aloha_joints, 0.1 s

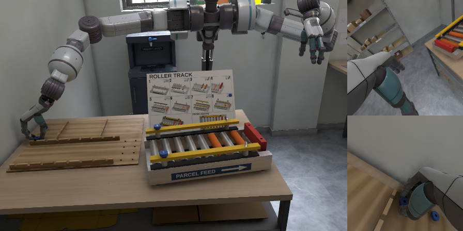R joints 110 77 -122 68 60 -60 101, 584 -908 882, 3 -1 -100, -1 -100 1, 24, tips 22 34 153, 34 78 155, 9 78 155. L joints 37 69 5 135 66 -94 40, 524 378 1180, 0 0 -100, -100 0 0, 119, tips 21 14 152, 30 -130 154, 6 -130 154. Torso joints 511. Base. Camera 1812 -271 1512, -91 1 -42, 4 100 -5
[0.644, 1.200, 0.089, 2.364, 1.145, -1.647, 0.700, 1.00, 0.021, 0.014, 0.152, 0.030, -0.130, 0.154, 0.006, -0.130, 0.154, 1.913, 1.347, -2.126, 1.187, 1.043, -1.042, 1.756, 0.20, 0.022, 0.034, 0.153, 0.034, 0.078, 0.155, 0.009, 0.078, 0.155, 0.511, 0.000, 0.000, 0.000]

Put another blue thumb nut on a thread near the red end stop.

[0.644, 1.200, 0.089, 2.365, 1.145, -1.647, 0.700, 1.00, 0.021, 0.014, 0.152, 0.030, -0.130, 0.154, 0.006, -0.130, 0.154, 1.913, 1.347, -2.126, 1.188, 1.043, -1.042, 1.756, 0.06, 0.023, 0.045, 0.151, 0.033, 0.075, 0.154, 0.009, 0.074, 0.153, 0.511, 0.000, 0.000, 0.000]
